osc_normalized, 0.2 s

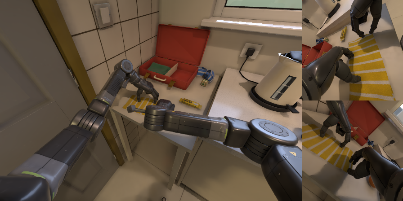R 523 68 867, 27 -3 -96, 95 -12 27, 19, tips 15 30 124, 23 64 125, 6 64 126, -10 40 66, -21 39 59. L 618 169 855, 0 -2 -100, -15 99 -2, 75, tips 15 -2 124, 23 -92 125, 6 -92 125, -9 -40 66, -22 -39 60. Base. Head 13 38. Camera 121 21 1336, 71 18 -68, 23 -97 -2

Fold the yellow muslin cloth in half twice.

[0.000, 0.003, -0.020, 0.000, 0.000, 0.000, 0.60, 0.000, 0.000, 0.000, 0.000, 0.000, 0.000, 0.000, 0.000, 0.000, 0.000, 0.000, 0.000, 0.000, 0.000, 0.000, 0.000, 0.000, 0.000, 0.000, 0.000, 0.000, -0.56, 0.000, 0.000, 0.000, 0.000, 0.000, 0.000, 0.000, 0.000, 0.000, 0.000, 0.000, 0.000, 0.000, 0.000, 0.000, 0.000, 0.000, 0.000, 0.000, 0.000]
